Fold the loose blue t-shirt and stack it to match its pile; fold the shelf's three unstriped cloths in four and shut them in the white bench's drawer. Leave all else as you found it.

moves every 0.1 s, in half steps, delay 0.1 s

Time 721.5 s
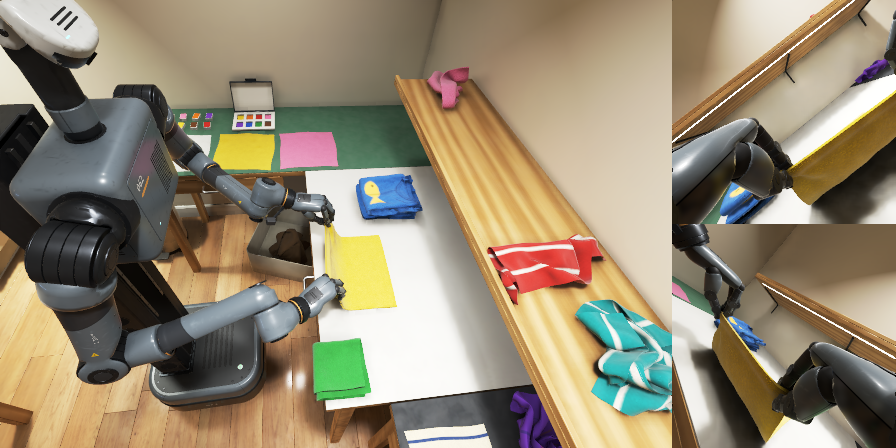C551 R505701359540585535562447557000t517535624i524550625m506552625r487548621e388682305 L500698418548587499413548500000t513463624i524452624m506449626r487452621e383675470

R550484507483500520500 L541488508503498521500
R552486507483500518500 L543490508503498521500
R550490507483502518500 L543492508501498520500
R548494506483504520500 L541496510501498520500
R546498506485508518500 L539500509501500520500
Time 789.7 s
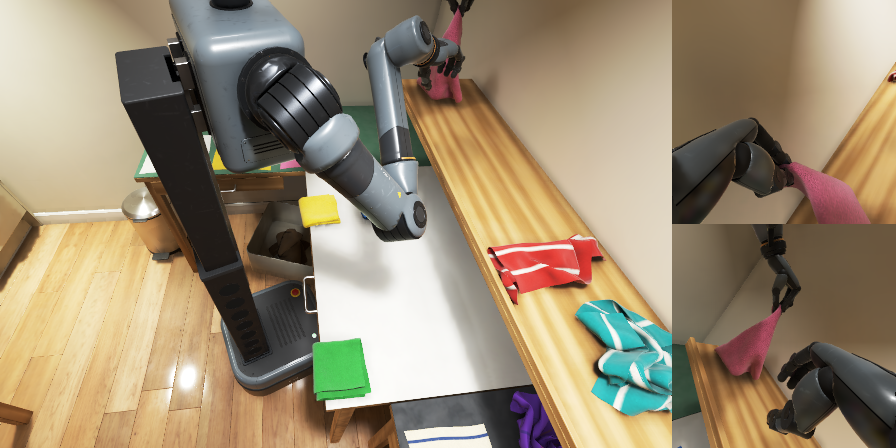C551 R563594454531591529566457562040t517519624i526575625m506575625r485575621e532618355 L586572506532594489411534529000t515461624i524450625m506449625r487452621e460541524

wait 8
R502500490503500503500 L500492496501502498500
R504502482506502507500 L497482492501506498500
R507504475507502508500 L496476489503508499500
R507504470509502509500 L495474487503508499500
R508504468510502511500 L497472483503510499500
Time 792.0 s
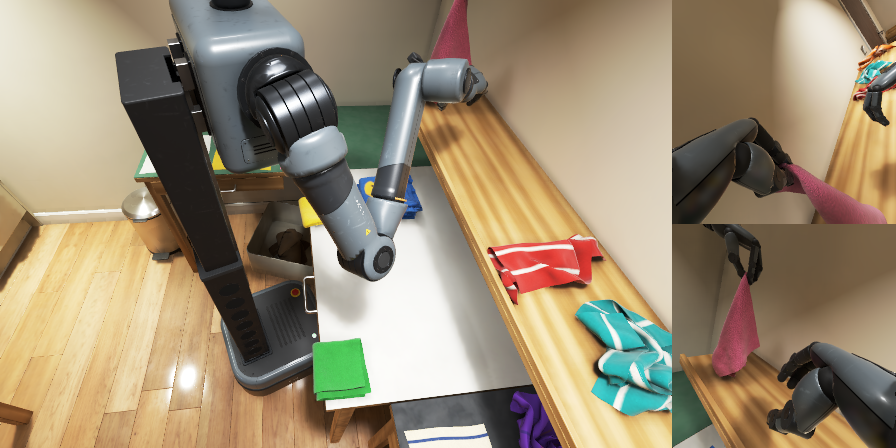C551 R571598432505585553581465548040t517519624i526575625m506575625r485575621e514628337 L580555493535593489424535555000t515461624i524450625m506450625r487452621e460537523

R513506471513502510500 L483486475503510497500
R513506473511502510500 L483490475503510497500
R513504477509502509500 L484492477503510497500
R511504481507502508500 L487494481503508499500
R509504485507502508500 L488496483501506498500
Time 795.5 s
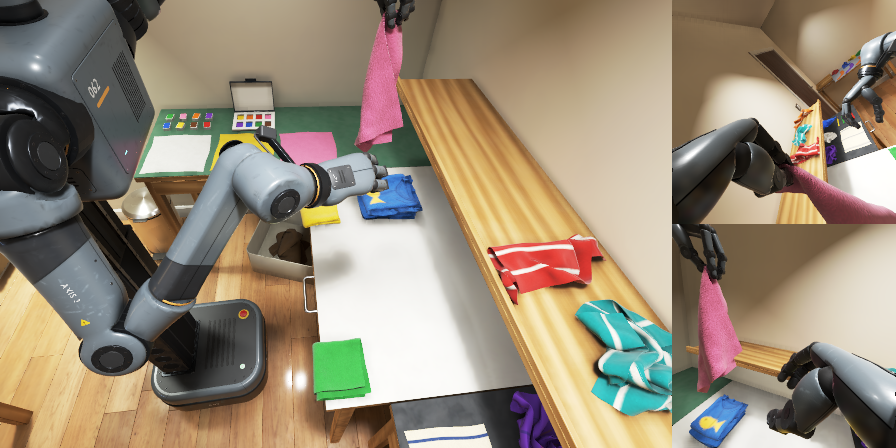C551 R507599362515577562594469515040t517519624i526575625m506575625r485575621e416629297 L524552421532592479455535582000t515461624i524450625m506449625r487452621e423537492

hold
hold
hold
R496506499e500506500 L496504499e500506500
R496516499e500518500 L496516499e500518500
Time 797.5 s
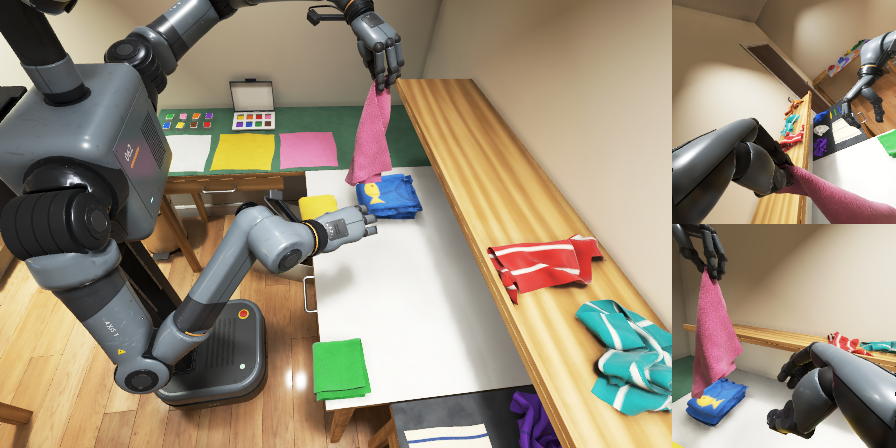C551 R507633362515577562594469515040t517519624i526575625m506575625r485575621e415663297 L524585421532592478455535582000t515461624i524450625m506449625r487452621e423571493

R500540500e500540500 L500540500e500540500
R500538500e500540500 L498538500e500540500
R500538500e502540500 L498538500e500540500
R498534500e504540499 L500534500e500538498
R498526500e510538499 L500526500e502536498
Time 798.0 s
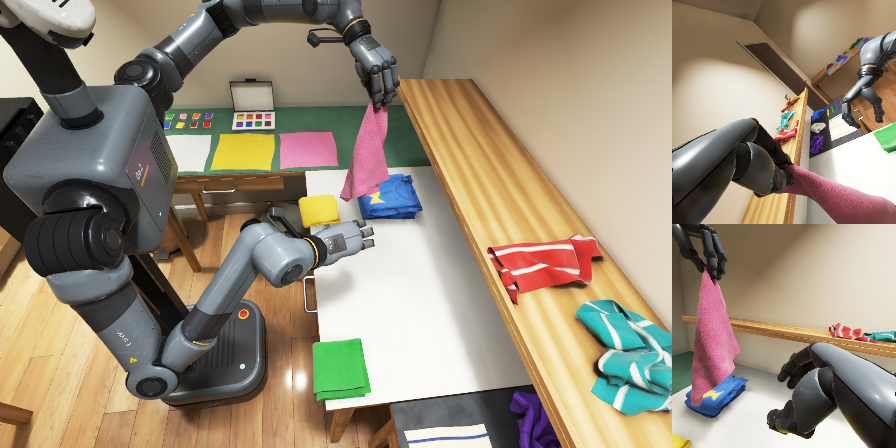C551 R508644362515577562594469515040t517519624i526575625m506575625r485575621e415674297 L524596421532592479455535582000t515461624i524450625m506449625r487452621e423582493

R500516500e508524499 L500516500e500524498
hold
hold
hold
L498502500
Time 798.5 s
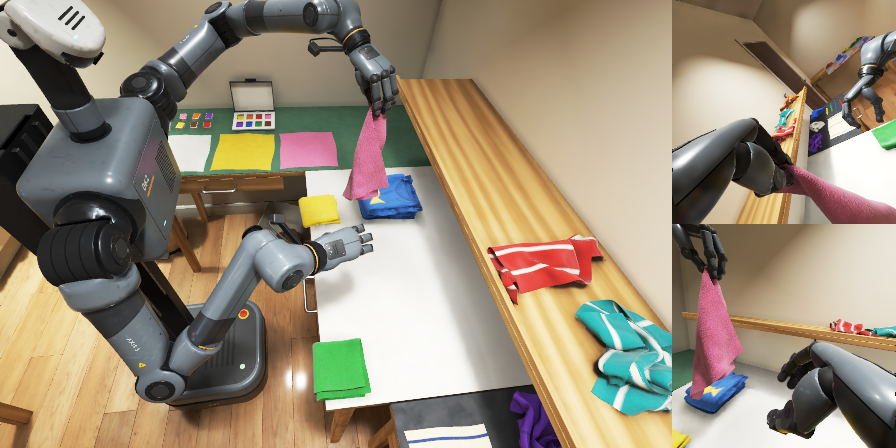C551 R507647362515577562594469515040t517519624i526575625m506575625r485575621e416677297 L524599421532592478455535582000t515461624i524450625m506449625r487452621e423584492

hold
hold
hold
hold
hold
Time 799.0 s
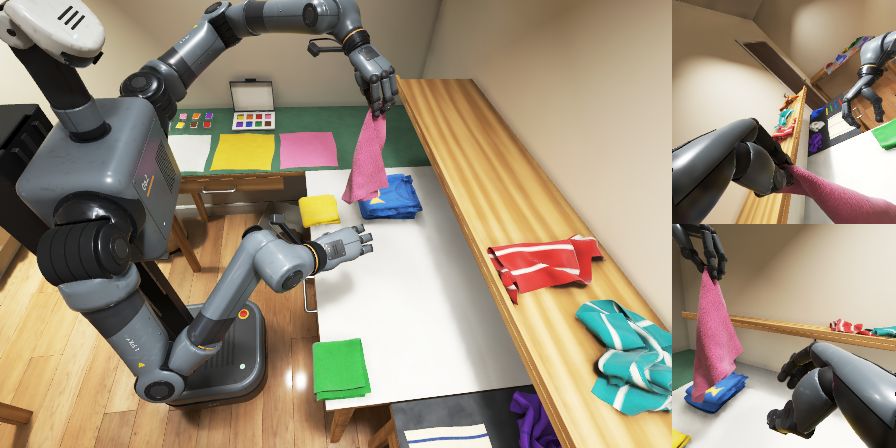C551 R508647362515577562594469515040t517519624i526575625m506575625r485575621e416677297 L524599421532592479455535582000t515461624i524450625m506449625r487452621e423584492

hold
hold
hold
hold
hold
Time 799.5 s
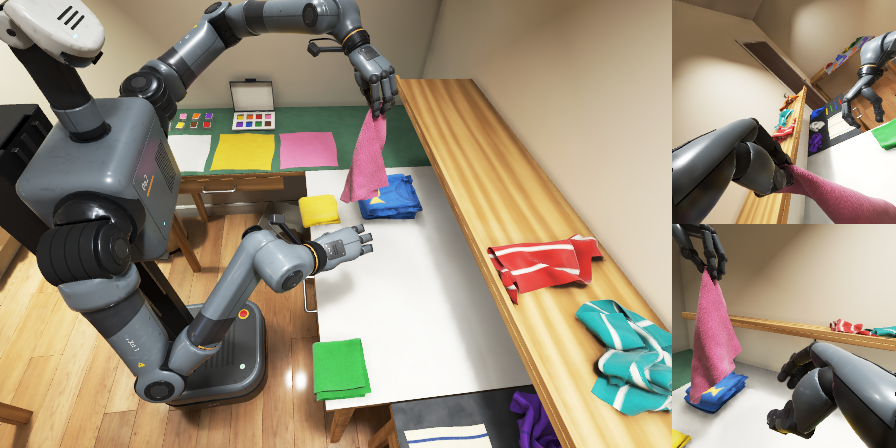C551 R507647362515577562594469515040t517519624i526575625m506575625r485575621e416677297 L524599421532592479455535582000t515461624i524450625m506449625r487452621e423584492

hold
hold
hold
hold
hold
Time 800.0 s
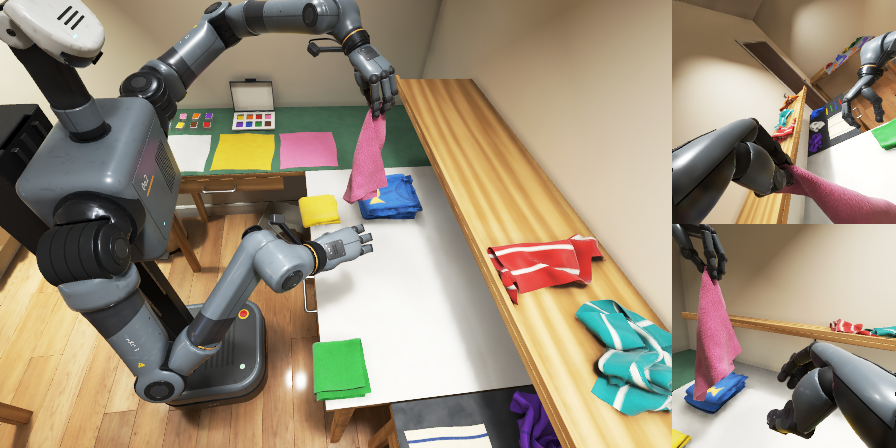C551 R507647362515577562594469515040t517519624i526575625m506575625r485575621e416677297 L524599421532592479455535582000t515461624i524450625m506449625r487452621e423584492

hold
hold
hold
hold
hold
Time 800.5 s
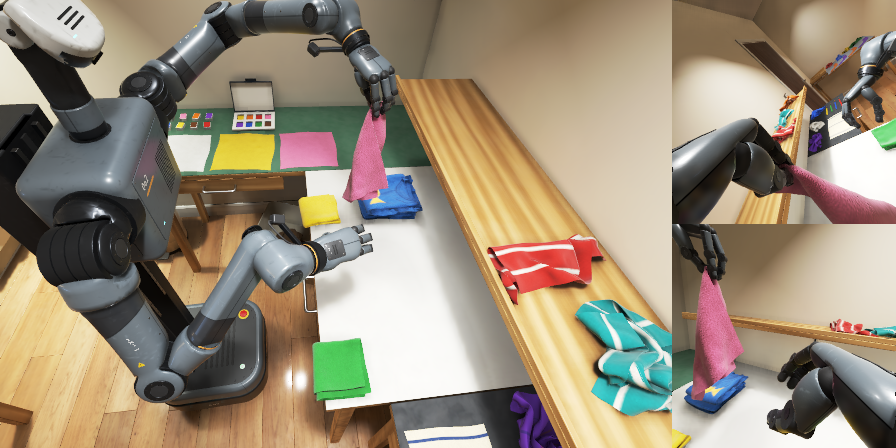C551 R507647362515577562594469515040t517519624i526575625m506575625r485575621e416677297 L524599421532592479455535582000t515461624i524450625m506449625r487452621e423584492

hold
hold
hold
hold
hold
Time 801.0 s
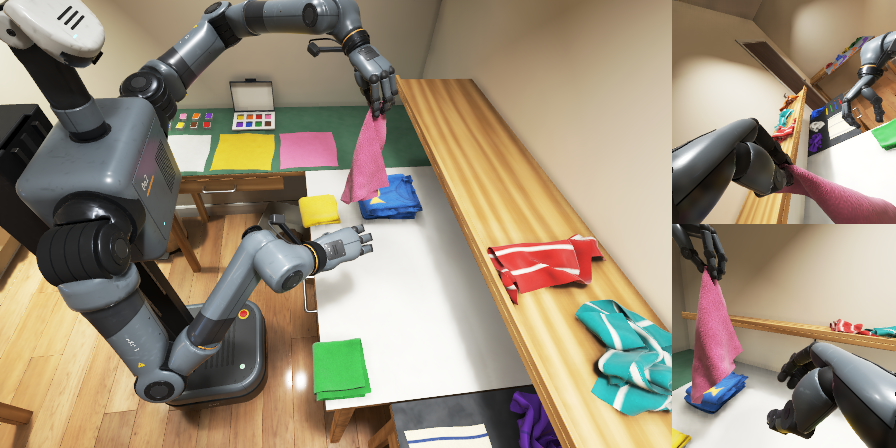C551 R507647362515577562594469515040t517519624i526575625m506575625r485575621e416677297 L524599421532592479455535582000t515461624i524450625m506449625r487452621e423584492

hold
hold
hold
hold
hold
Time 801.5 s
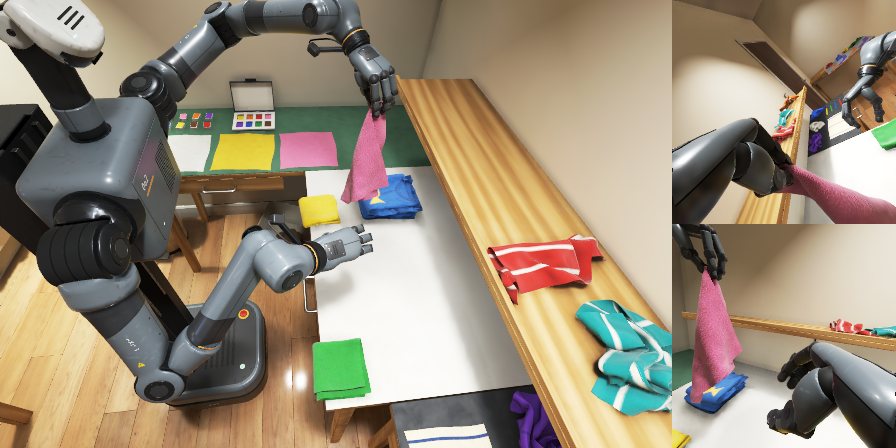C551 R507647362515577562594469515040t517519624i526575625m506575625r485575621e416677297 L524599421532592479455535582000t515461624i524450625m506449625r487452621e423584492

hold
hold
hold
hold
hold
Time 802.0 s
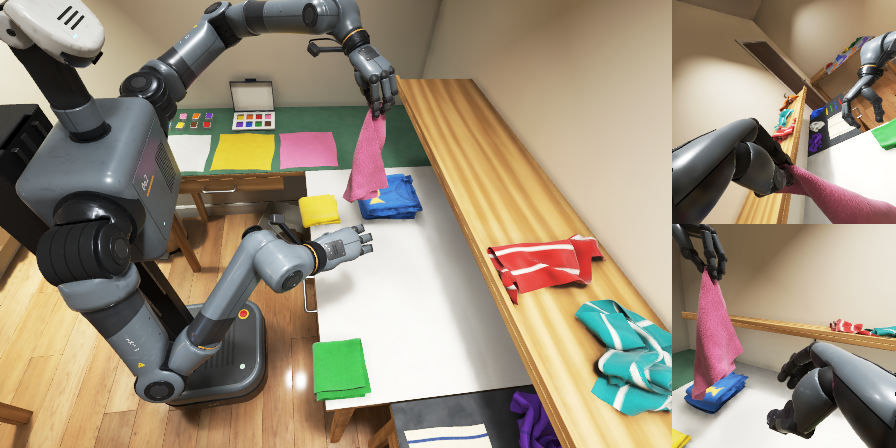C551 R507647362515577562594469515040t517519624i526575625m506575625r485575621e416677297 L524599421532592479455535582000t515461624i524450625m506449625r487452621e423584492

hold
hold
hold
hold
hold
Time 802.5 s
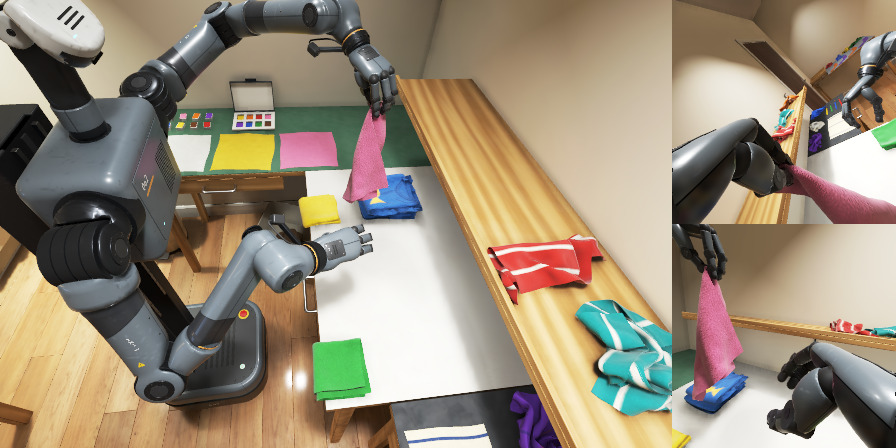C551 R507647362515577562594469515040t517519624i526575625m506575625r485575621e416677297 L524599421532592479455535582000t515461624i524450625m506449625r487452621e423584492

hold
hold
hold
hold
hold
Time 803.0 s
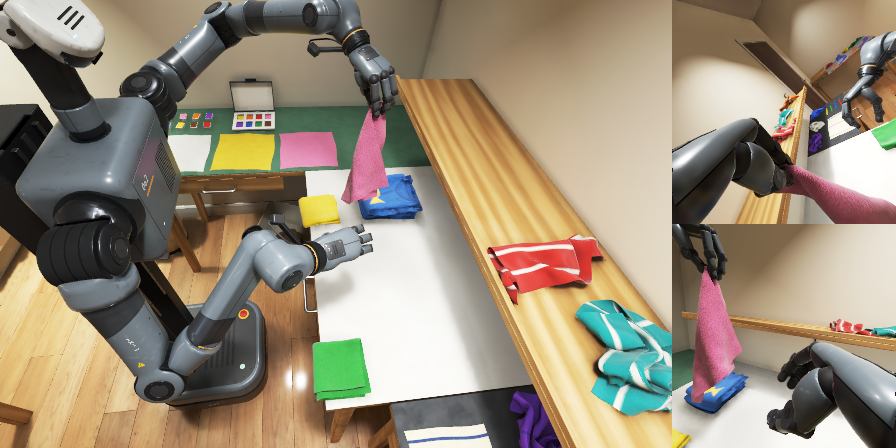C551 R507647362515577562594469515040t517519624i526575625m506575625r485575621e416677297 L524599421532592479455535582000t515461624i524450625m506449625r487452621e423584492

hold
hold
hold
hold
hold
R498504498 L498502498500496500500
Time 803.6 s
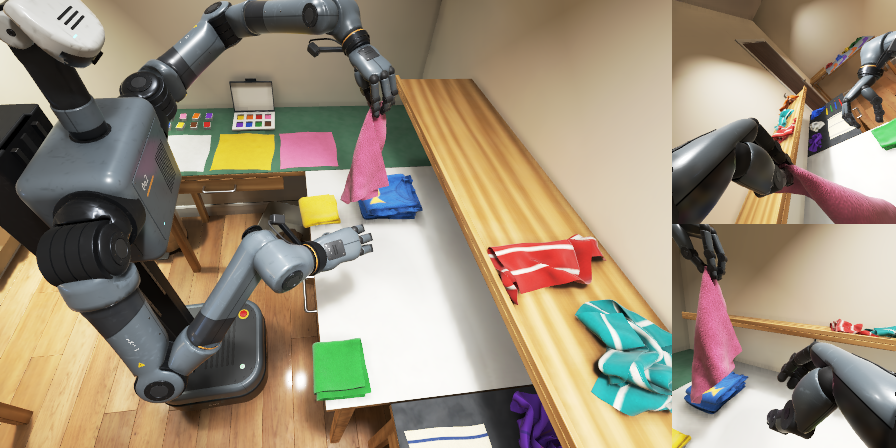C551 R507647362515577562594469515040t517519624i526575625m506575625r485575621e416677297 L524599421532592479455535582000t515461624i524450625m506449625r487452621e423584492

R497510495500502498500 L497506495500490500500
R495512493500504498500 L495510495500486498500
R493512493 L492510497500486498500
R493514495502502498500 L493512495500486498500
R495516493502504498500 L495514495500484498500
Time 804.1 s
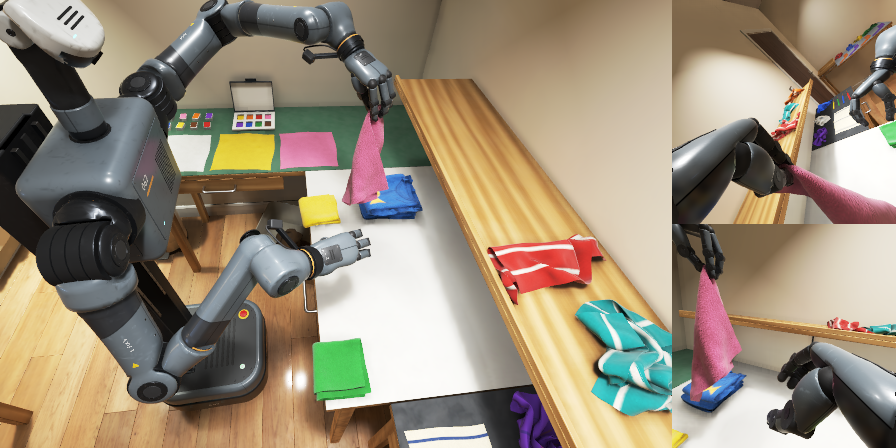C551 R506650361518576562594468513040t517519624i526575625m506575625r485575621e411678297 L523602420535592483445535576000t515461624i524450625m506450625r487452621e420583494

R495516493500504498500 L493514493500482498500
R495516493501504496500 L493514493500482498500
R493520491502504498500 L491516493500480498500
R493520493502504498500 L491518491498480498500
R493520493500506498500 L491520491498480498500
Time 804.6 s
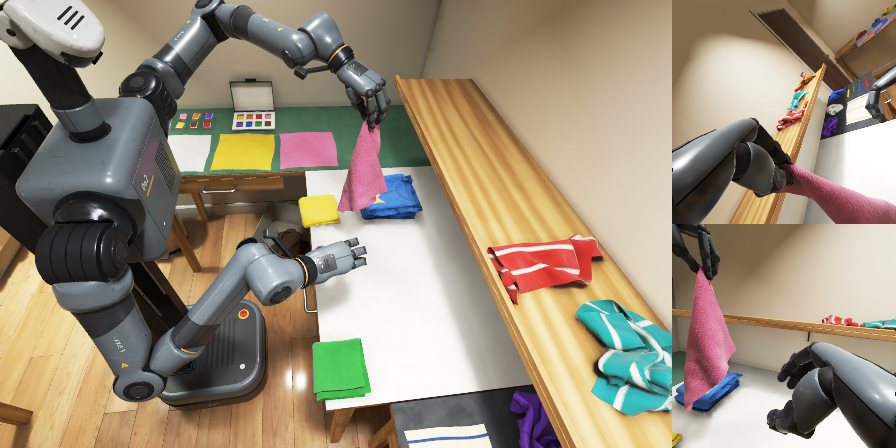C551 R505655359522575563594466508040t517519624i526575625m506575625r485575621e403679297 L521606418539591489433536565000t515461624i524450625m506450624r487452621e417582495

R493522493501506496500 L491520491500478498500
R495522493503504496500 L491520491500476498500
R493522493502504498500 L491522491500478498500
R493524493500504498500 L492522489500478498500e508504497
R495522495501504496500 L493522489500476498500
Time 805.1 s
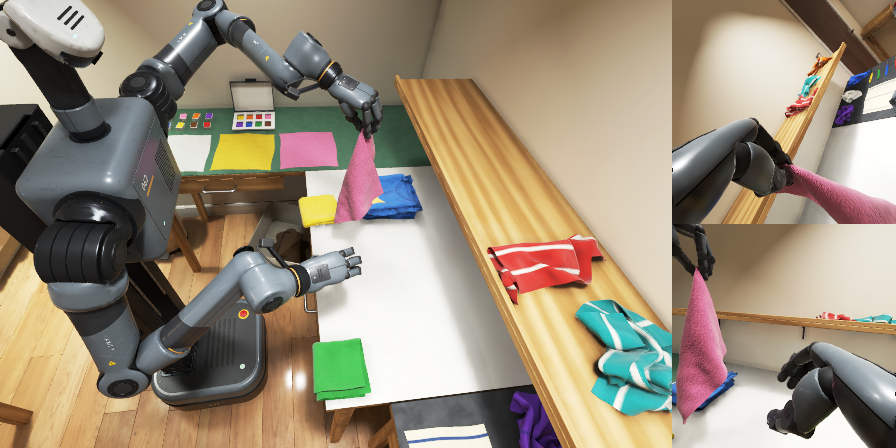C551 R503661357527574562593463504040t517519624i526575625m506575625r485575621e394680299 L519612416542591498422537550000t515461624i524450625m506450624r487452621e417584495

R495524495502504498500 L492522489500476498500
R495524493502504498500 L492524489502476498500
R495524495501504496500 L492524489502476498500
R493522495501504496500 L492524489500478498500
R493522495500504498500 L492522489500478498500
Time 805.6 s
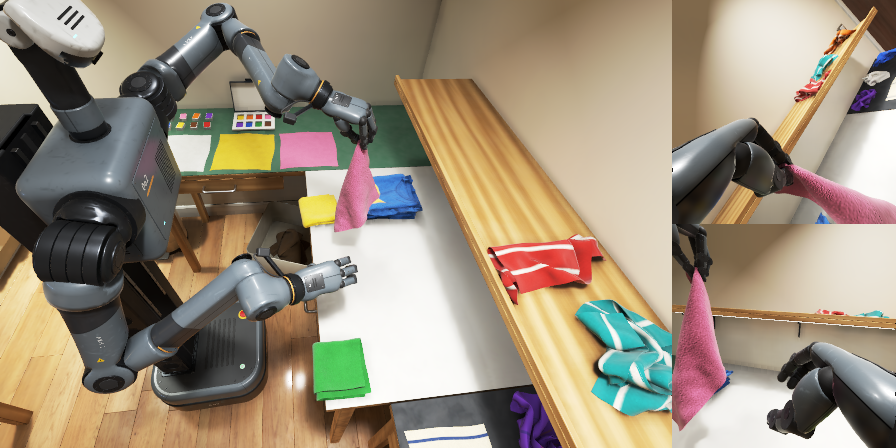C551 R502667355531572562592460500040t517519624i526575625m506575625r485575621e386680301 L517619413543590508413539531000t515460624i524450625m506450624r487452621e423587493

R495522495500504498500 L492522489502478498500
R497522495 L493524489502478498500
R496522497502502498500 L494524487500478498500
R494522497502504498500 L494522487500480500500e530500476
R494520497501504496500 L493522489502482500500
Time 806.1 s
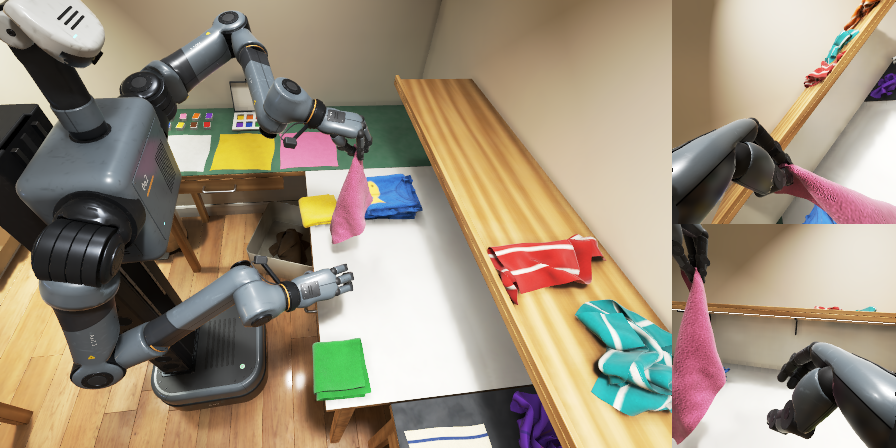C551 R501674354535571562591459496040t517519624i526575625m506575625r485575621e380679303 L515625410541589517409540513000t515460624i524450625m506450624r487452621e432588488

R496518497 L493518491502482498500
R496516497500502498500 L493518491502482498500
R496516497 L495518491500484500500
R498516498502502498500 L495516491500486500500
R498514500 L495516493500488498500
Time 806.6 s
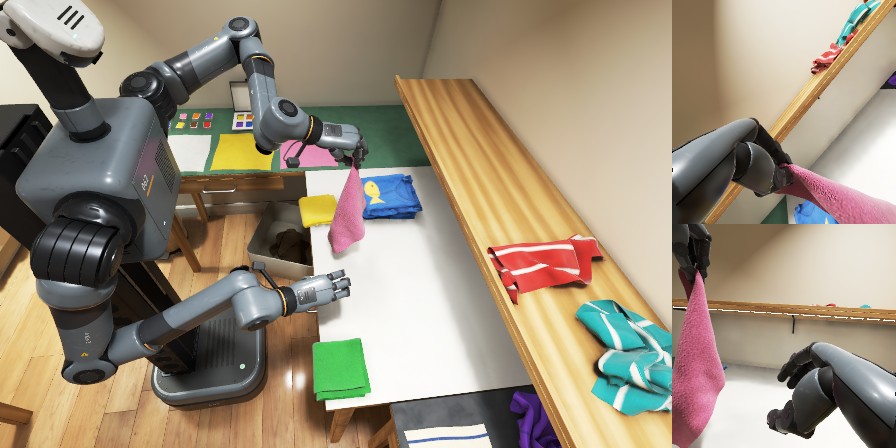C551 R500678354537569562590457494040t517519624i526575625m506575625r485575621e376678305 L513630408539589524408540499000t515460624i524450625m506450624r487452621e439590482

R496510499500502498500 L495512493502488498500
R498506500
hold
L500500500
hold
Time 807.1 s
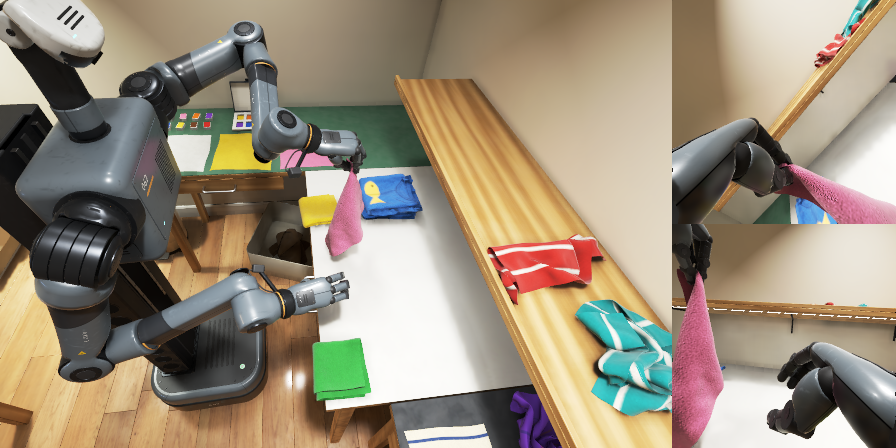C551 R500680353539569561590456493040t517519624i526575625m506575625r485575621e375678305 L513632407538588527409541494000t515460624i524450625m506450624r487452621e441591479

hold
hold
hold
hold
hold
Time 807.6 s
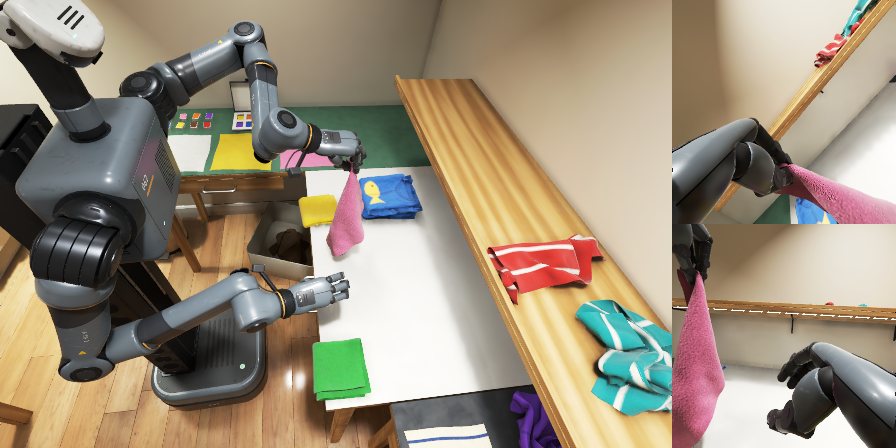C551 R500680353539569561590456493040t517519624i526575625m506575625r485575621e375678305 L513632407538588527409541495000t515460624i524450625m506450624r487452621e441591479

hold
hold
hold
hold
hold
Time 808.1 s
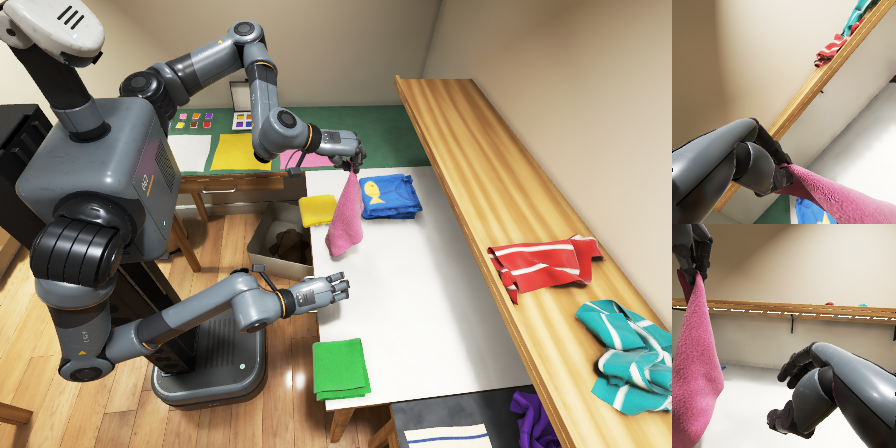C551 R500680353539569561590456493040t517519624i526575625m506575625r485575621e375678305 L513632407538588527409541495000t515460624i524450625m506450624r487452621e441591479

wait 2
L500500502500504500500
L498500502500510502500
L498498502500514502500
L498498502500514502500
L498500502500514502500
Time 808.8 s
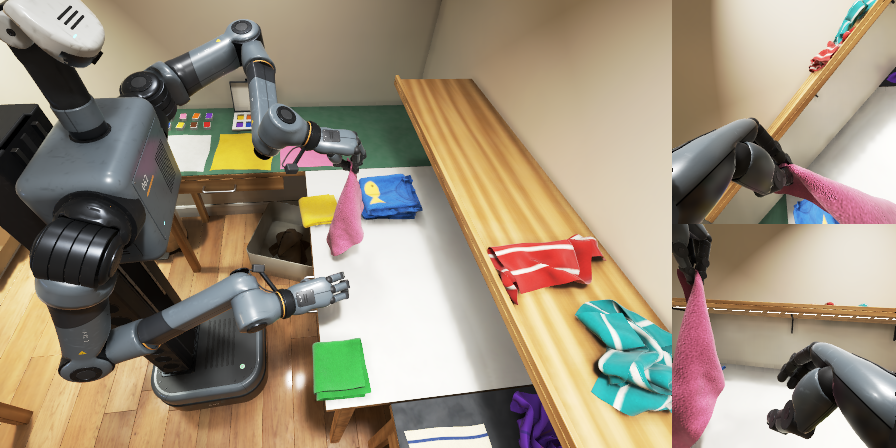C551 R500680354539569561590456493040t517519624i526575625m506575625r485575621e375678305 L513632407539589524408540503000t515460624i524450625m506450624r487452621e438591483

L498500502500516502500
L500498502500518502500e477494521
L498498502500520502500
L497498504500522502500
L497498504500522502500
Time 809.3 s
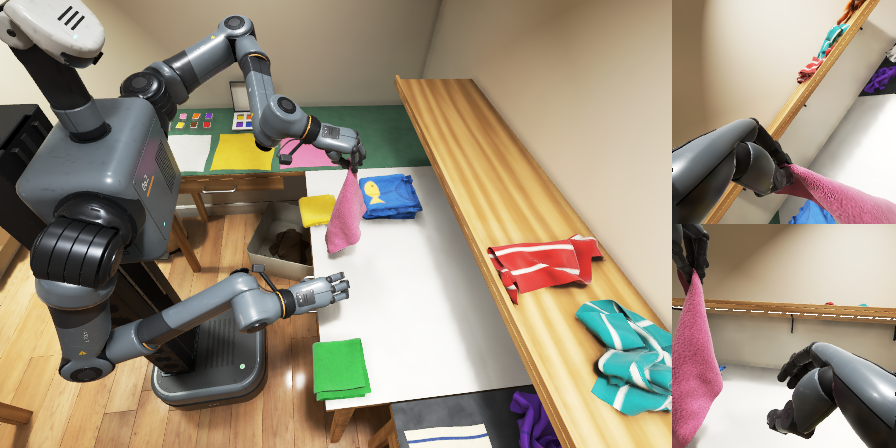C551 R500680353539569561590456493040t517519624i526575625m506575625r485575621e375678305 L512632408541590517410538520000t515460624i524450625m506450624r487452621e432591488

L497498504500522502500
L498498502500522502500
L498498502500524502500
L498498502500524502500
L499496504500524502500
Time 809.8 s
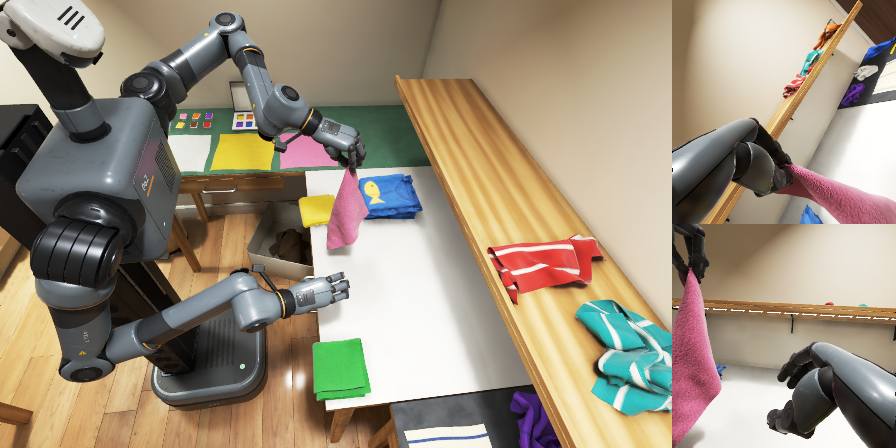C551 R500680353539569561590456493040t517519624i526575625m506575625r485575621e375678305 L512631408542590508415536539000t515460624i524451625m506449624r487452621e425591493

L499496504500526502500
L497498504500526502500e474488512
L497500504500526502500
L500498502502526502500
L500498502502526502500
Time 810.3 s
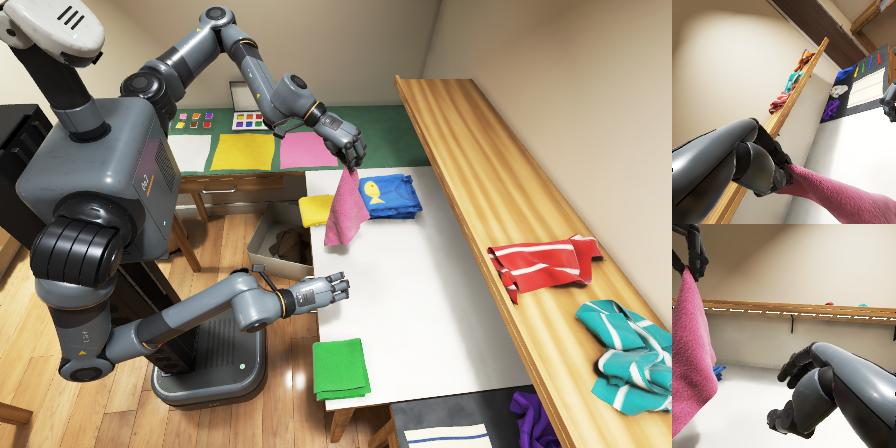C551 R500680354539569561590456493040t517519624i526575625m506575625r485575621e375678305 L511631409541591498427534559000t514460624i524451624m506449625r487452621e419588496

L499498504502526502500
L497498504502526500500
L498498502504526499500
L498496502504526499500
L500498502504524501500
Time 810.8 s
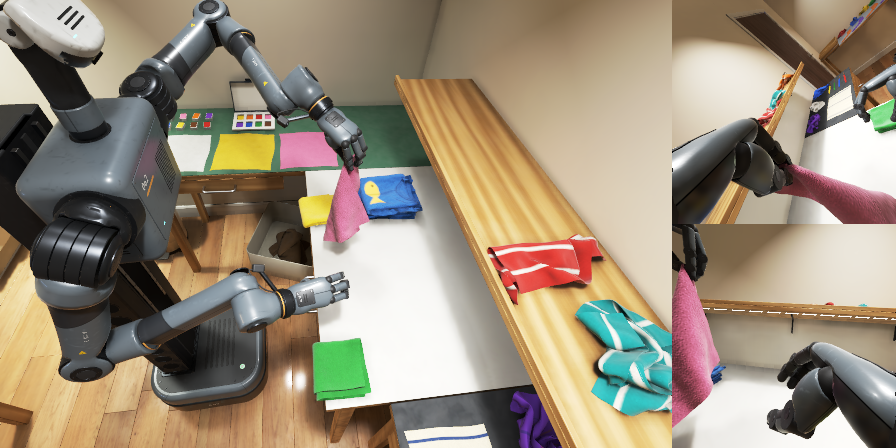C551 R500680354539569561590456493040t517519624i526575625m506575625r485575621e375678305 L511630409540591491444532577000t514460623i524451624m506449625r487452621e416584496

L500498502504524501500
L498498502504526499500
L500498502504524499500
L498498502504524501500
L498500502504524501500
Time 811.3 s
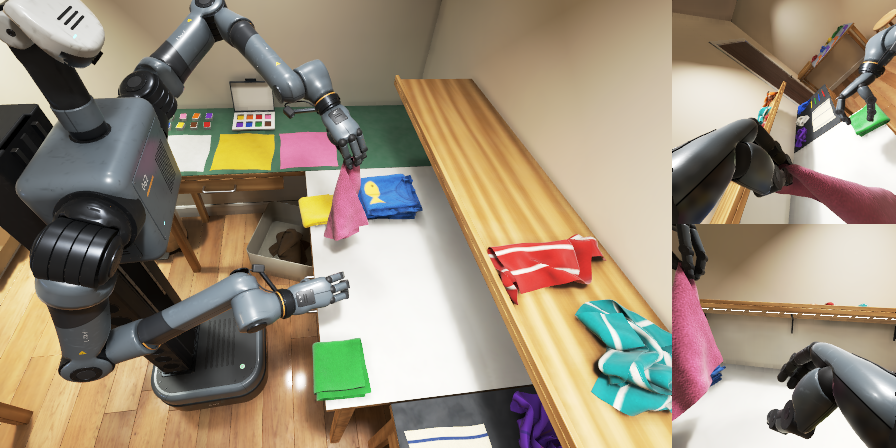C551 R500680353539569561590456493040t517519624i526575625m506575625r485575621e375678305 L511630409537592485463530588000t514460623i524452624m506449625r487452621e417581495

L500498502504524501500e512510498
L500498502504522501500
L498498500504520501500
L498498502502520498500
L498500502502520498500
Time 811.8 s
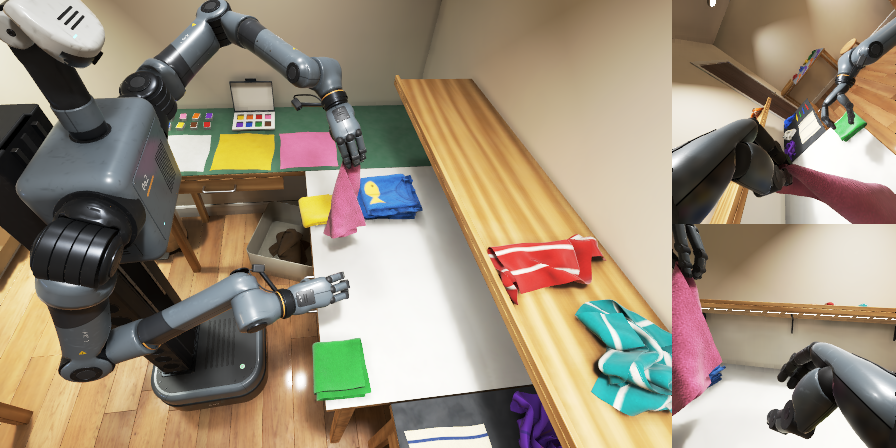C551 R500680353539569561590456493040t517519624i526575625m506575625r485575621e375678305 L510629410534592480483527595000t514460623i524452624m506449625r487452621e420585494

L500500502504518501500
L500500502504516501500
L500498500502514500500
L500498500502514500500
L498500500502512500500
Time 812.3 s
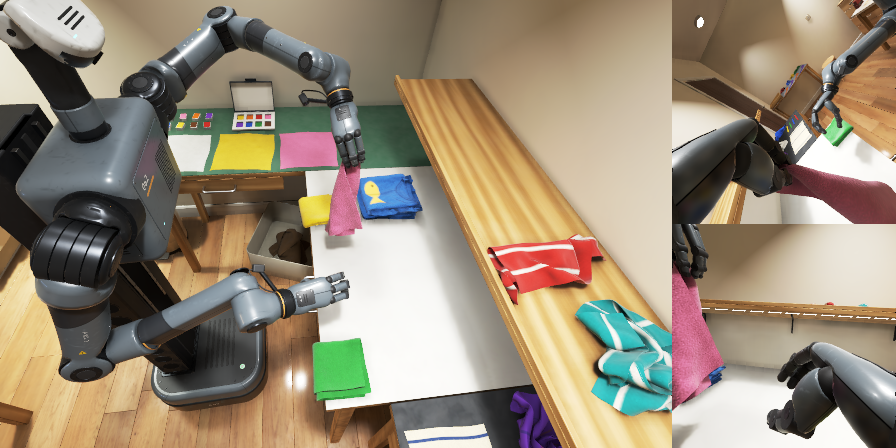C551 R500680353539569561590456493040t517519624i526575625m506575625r485575621e375678305 L510629410531592478497524597000t513460623i524452624m506449625r487452621e424588493

L500498500500508500500
hold
hold
hold
hold
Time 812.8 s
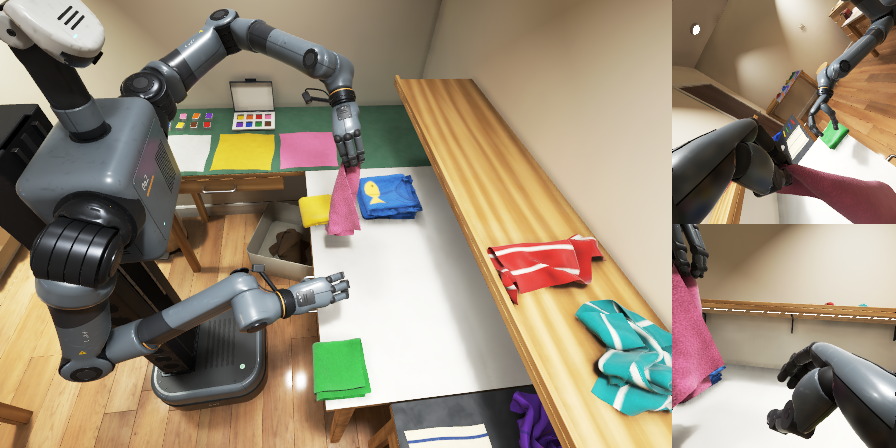C551 R500680353539569561590456493040t517519624i526575625m506575625r485575621e375678305 L510629410530592476500525597000t513460623i524452624m506449625r487452621e425589493

hold
hold
L500500502
hold
L500500502
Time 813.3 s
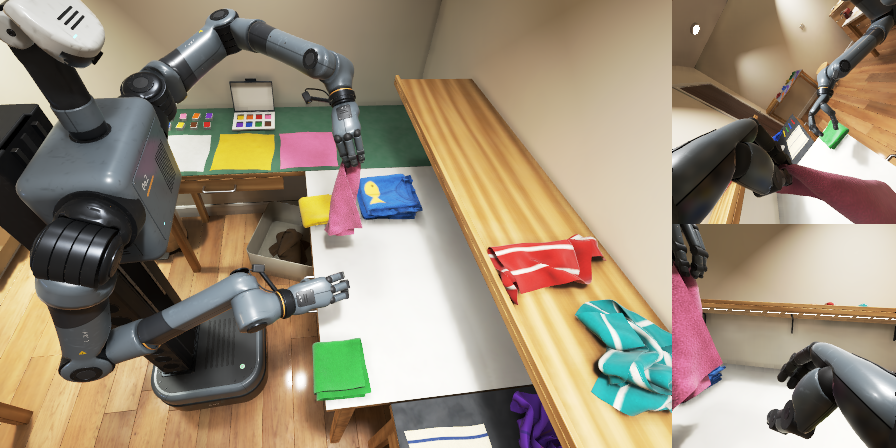C551 R500680353539569561590456493040t517519624i526575625m506575625r485575621e375678305 L510629410530592477500524597000t513460623i524452624m506449625r487452621e424589493

hold
hold
hold
hold
hold
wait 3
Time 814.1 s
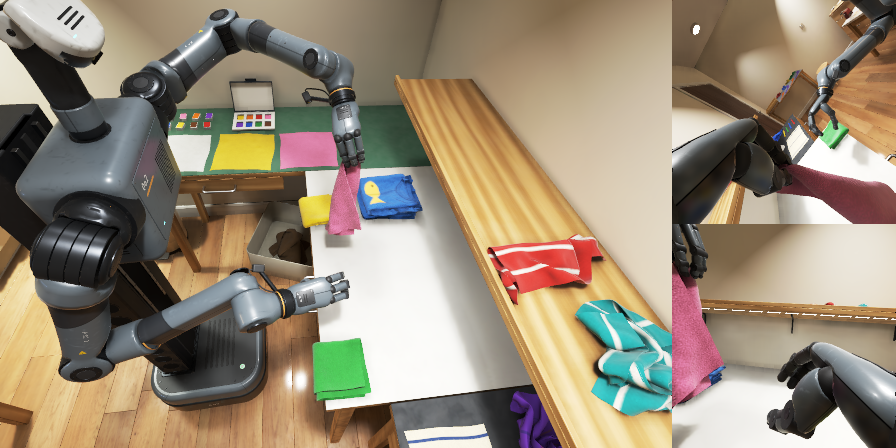C551 R500680353539569561590456493040t517519624i526575625m506575625r485575621e375678305 L510629410530592477500524597000t513460623i524452624m506449625r487452621e424589493

hold
hold
hold
R507498505499494504500t500503500i500497500m500497500r500497500
R517494508499488506500t500505500i499495500m500495500r500495500
R523490509499484508500t500505500i499495500m500495500
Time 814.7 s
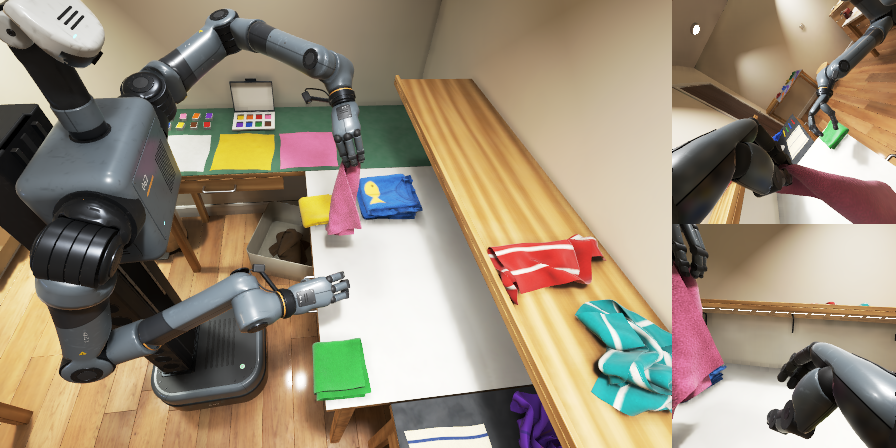C551 R501679354535570562590458496037t517520624i526574625m506574625r485574621e379678302 L510629410530592477500525597000t513460623i524452624m506449625r487452621e424589493

R525490512499482508500t500505500i500495500m500495500r500495500
R526490514499482508500t500508498i500495499m500498499
R526488518499480510500t500501500i500498500m500498500r500499500
R527488520496478512500t500507499i500495499m500498500r500499500
R529488520496476512500t501515496i499491498m500495499
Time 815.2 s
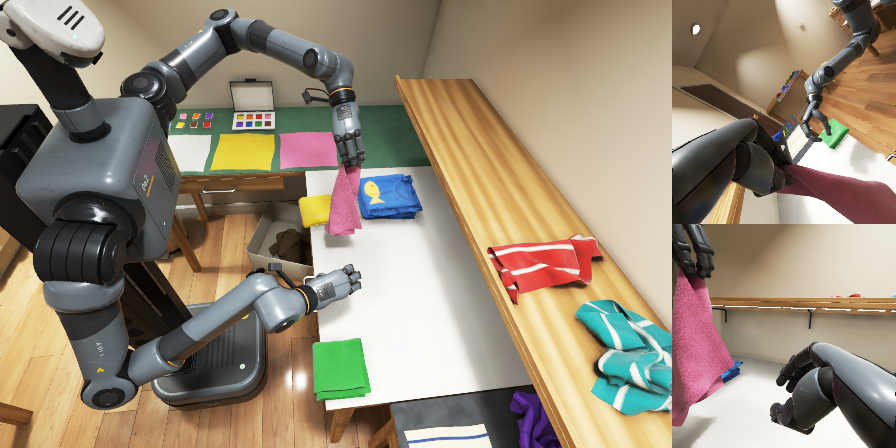C551 R507677359517573566593466513024t517527623i525567624m506568624r485569621e399676290 L510629410530592477500524597000t513460623i524452624m506449625r487452621e424589493

R531488523498474512500t500498500i500502500m500500501
R531486527498474512500t500493501m500501500 Li498522488
R530486529498474512500
R530486531498472512500m500501500
R532486533496472514500
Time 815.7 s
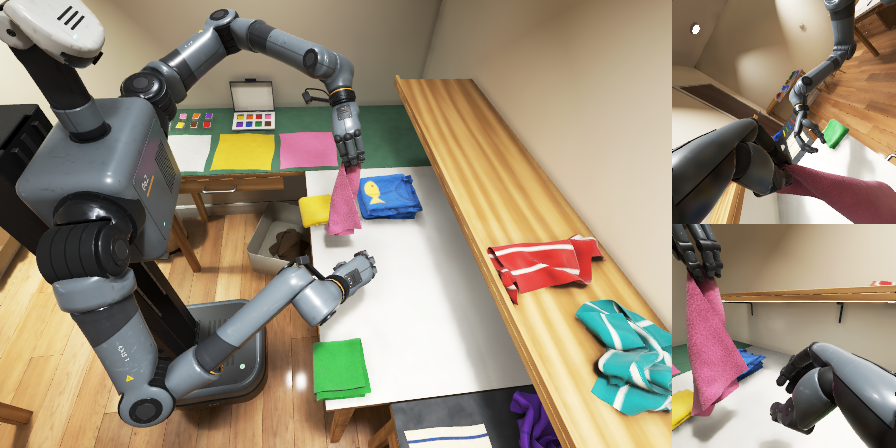C551 R515674366492575565590477537025t517526623i525568624m506567624r486568621e422669286 L510629410530592477500524597000t513460623i524452624m506449625r487452621e424589493

R532486533496472514500
R531486537498474516500
R531484541498474516500
R532484545496474516500
R532484547496476516500
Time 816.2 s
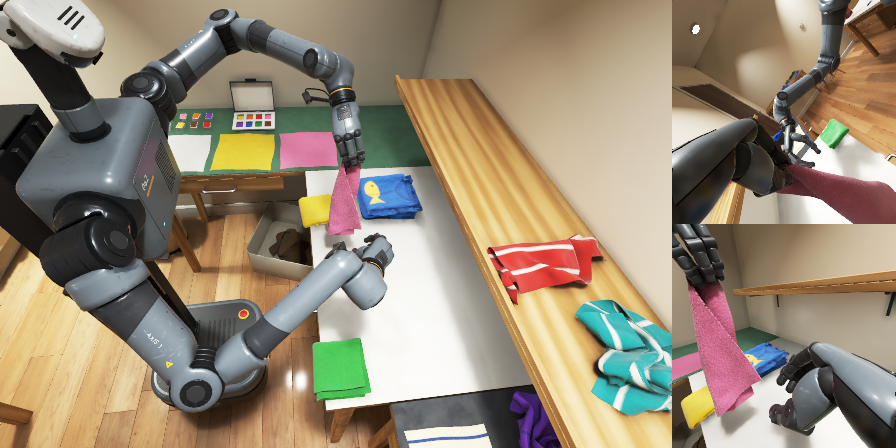C551 R522670376464574557579491561026t517525623i525568624m506568625r486568621e446660295 L510629410530592477500524597000t513460623i524452624m506449625r487452621e424589493

R527484548496476516500
R524486548496476516500
R520488543498478516500
R516492541498478514500
R511494538496478512500
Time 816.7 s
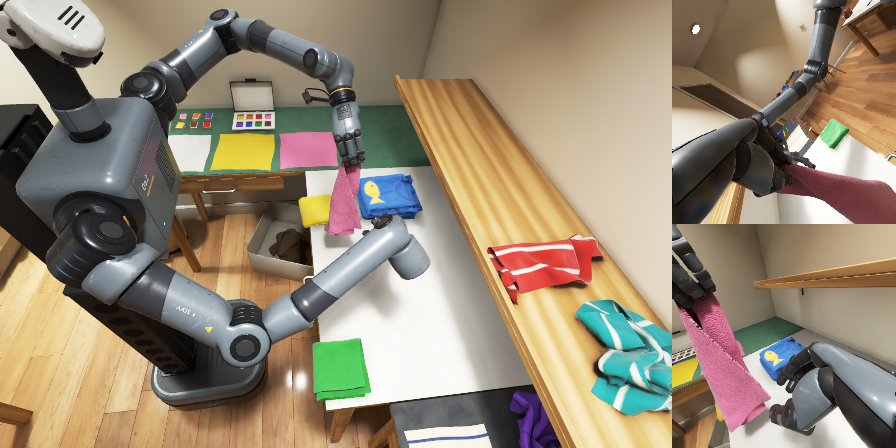C551 R528666388441568544563505577026t517525623i525568624m506568625r486568621e464647312 L510629410530592477500524597000t513460623i524452624m506449625r487452621e424589493

R503498533496482512500
R492506525497490508500
R483516518
R476522513
R473524508
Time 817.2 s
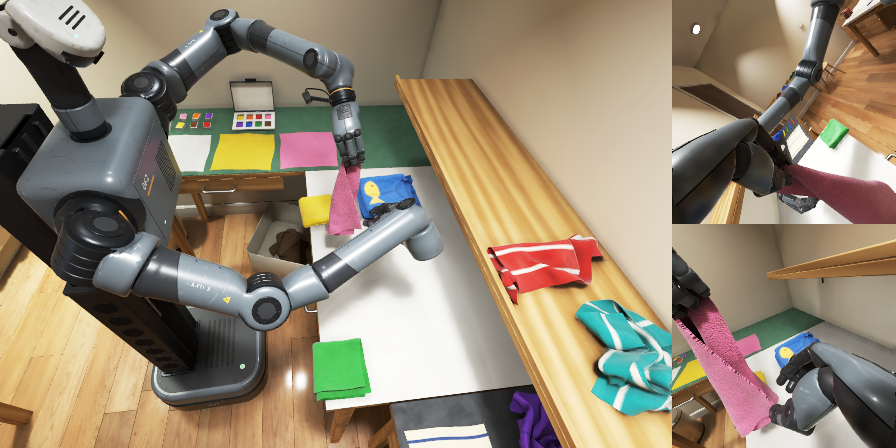C551 R527668395432564535554511584026t517525623i525568624m506568625r486568621e466644319 L510629410530592477500525597000t513460623i524452624m506449625r487452621e424589493

R481516505
hold
hold
hold
hold
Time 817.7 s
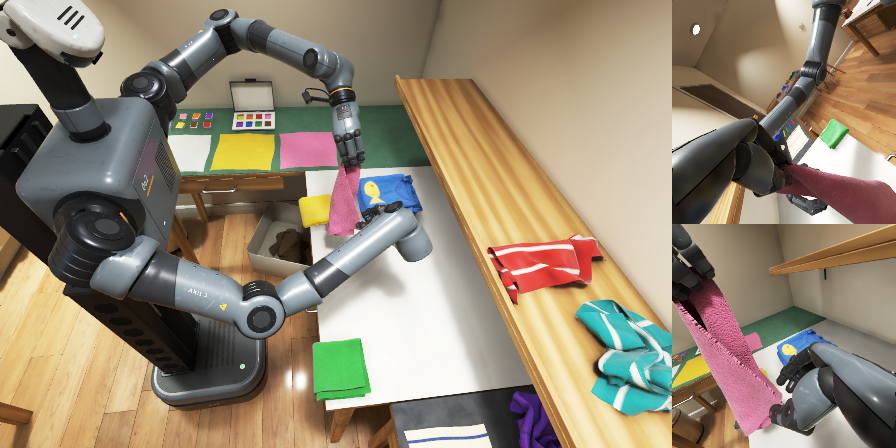C551 R523671396432564535554511584026t517525623i525568624m506568625r486568621e465647318 L510629410530592477500525597000t513460623i524452624m506449625r487452621e424589493

hold
hold
hold
hold
hold
hold
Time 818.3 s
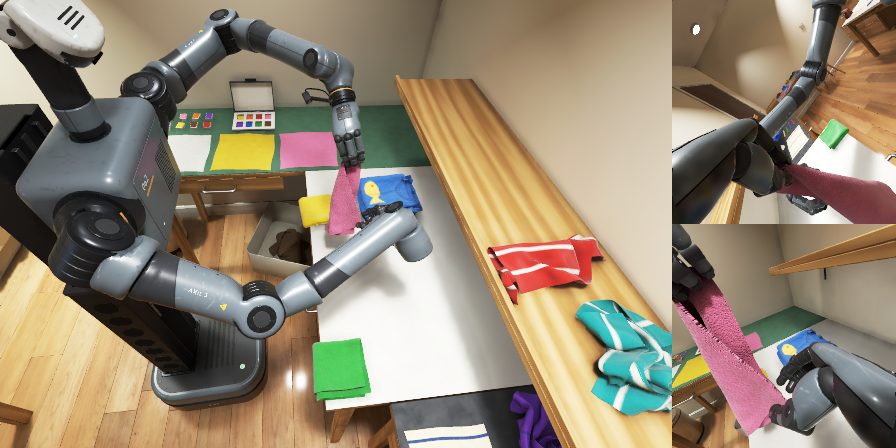C551 R523671396432564535554511584026t517525623i525568624m506568625r486568621e465647318 L510629410530592477500524597000t513460623i524452624m506449625r487452621e424589493

hold
hold
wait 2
R498504502
R493508503
R489510507502498500500
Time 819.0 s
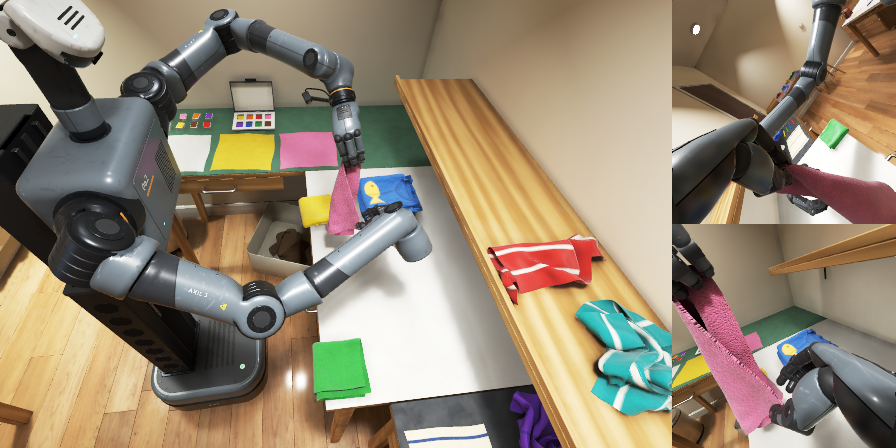C551 R523672397432564535554511584026t517525623i525568624m506568625r486568621e464647318 L510629410530592477500524597000t513460623i524452624m506449625r487452621e424589493

R487512506
R487514508
R487514508
R487514508
R489512507
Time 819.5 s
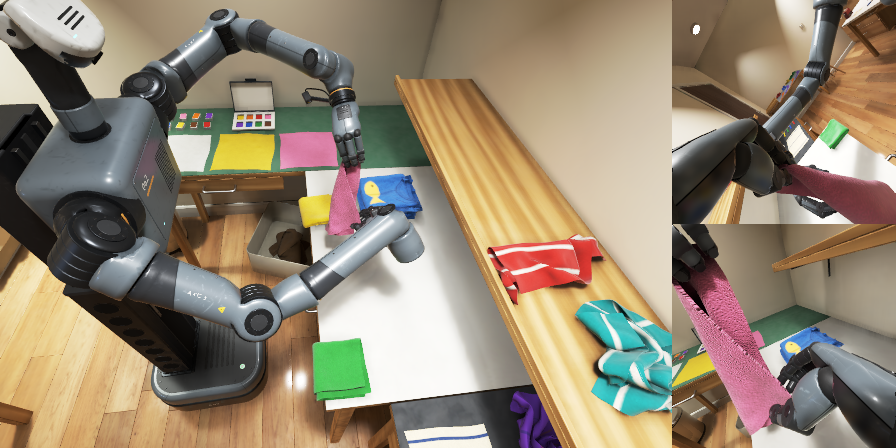C551 R519675399432564535553510584026t517525623i525568624m506568625r486568621e462651318 L510629410530592477500524597000t513460623i524452624m506449625r487452621e424589493

R491510505
R491510505
hold
hold
hold
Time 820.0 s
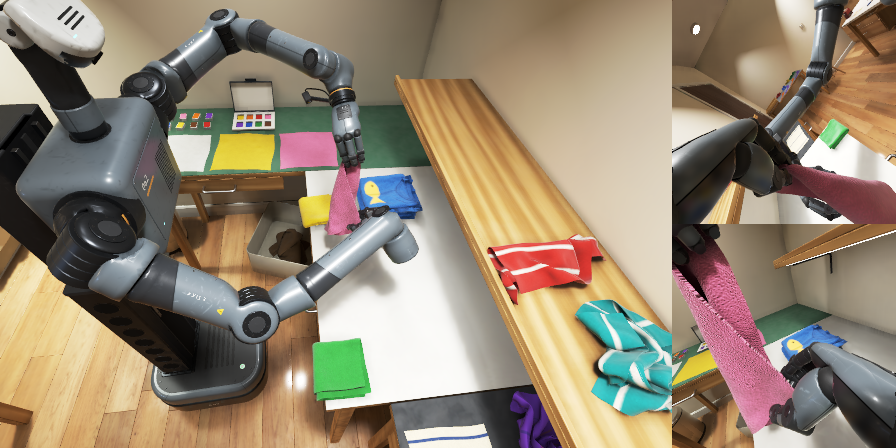C551 R518677400432564535553510584026t517525623i525568624m506568625r486568621e461652317 L510629410530592477500524597000t513460623i524452624m506449625r487452621e424589493

R500498500500500498500t500504500i500496500m500495500r500496500
Rt500505500
Ri500496500m500495500r500495500
Rt500504500i500496500m500495500r500495500
Ri500496500m500495500r500495500
Rt500503500i500496500m500495500r500495500
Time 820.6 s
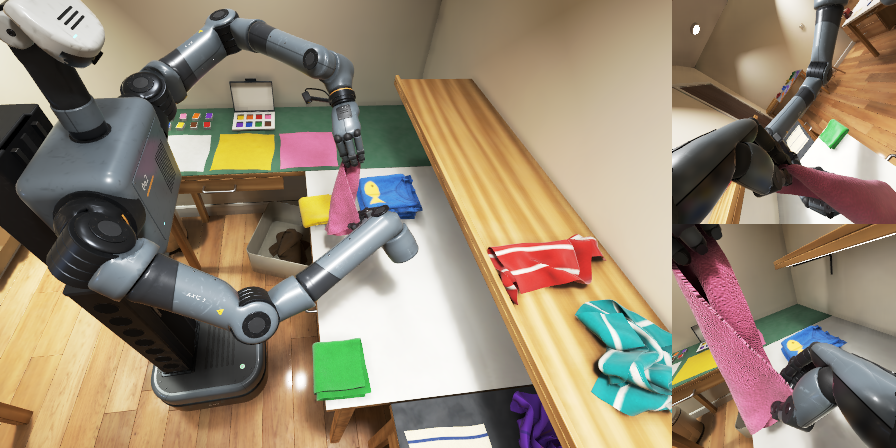C551 R518677400432564535553510584014t517531623i525563625m506561625r486562621e461652317 L510629410530592477500524597000t513460623i524452624m506449625r487452621e424589493

Rt500503500i500496500m500495500r500495500
Rt500503500i500496500m500495500r500495500
Rt500503500i500495500m500494500r500495500
Rt500503500i500495500m500494499r500495500
Rt500504500i500495500m500494499r500495500
